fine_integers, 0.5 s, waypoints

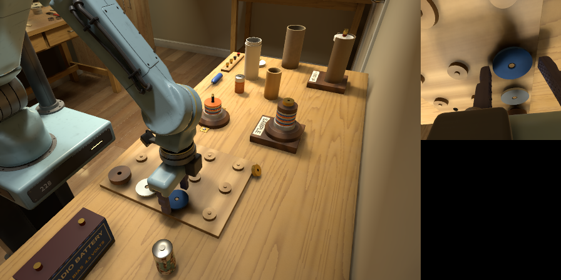R 554 38 34, 1 0 -100, -1 -100 0, 58. Camera 785 -280 473, -35 69 -63, 90 44 -2
55415,3796,3427,-31367,160,-114,5814

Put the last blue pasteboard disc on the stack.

55450,3586,3014,-31371,160,-128,4515
